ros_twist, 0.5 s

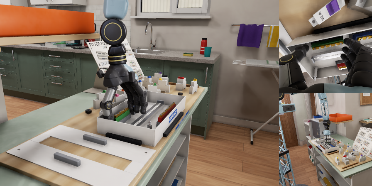R 584 -176 55, -11 2 -99, -68 -73 6, 110, tips 0 -66 176, 30 65 178, 0 67 178, -30 68 178. Camera 584 564 352, -7 -96 -29, -100 7 2

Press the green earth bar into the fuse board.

twist: {linear: {x: 0.000, y: 0.000, z: 0.060}, angular: {x: 0.01, y: 0.01, z: -0.02}}
gripper: {position: 0.083}
thumb: {thumb_x: 0.000, thumb_y: 0.021, thumb_z: -0.001}
index: {index_x: 0.000, index_y: -0.005, index_z: -0.001}
middle: {middle_x: 0.000, middle_y: -0.035, middle_z: 0.000}
ring: {ring_x: 0.000, ring_y: -0.033, ring_z: 0.000}
